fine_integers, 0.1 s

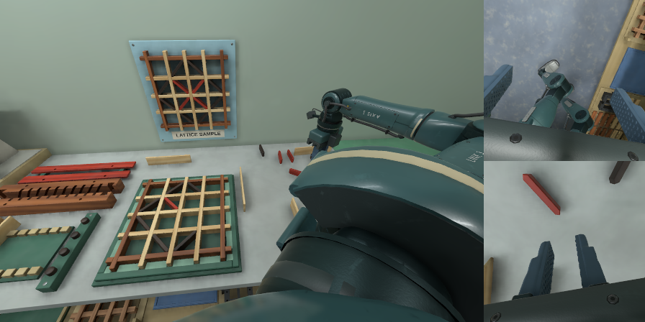R 207 -629 106, 0 0 -100, -28 -96 0, 26. L 308 387 146, 0 0 -100, 72 -69 0, 110. Base. Head -50 38. Camera 85 -66 495, 51 -60 -62, -77 -64 0
20659,-62865,10579,31076,-4404,32,2576,30838,38729,14647,-28868,-12367,-56,11000,0,0,0,-8729,6633

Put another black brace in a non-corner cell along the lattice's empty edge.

21685,-65714,9703,30645,-6786,28,2656,30826,38727,14667,-28865,-12365,-56,11000,9,13,1,-8721,6633
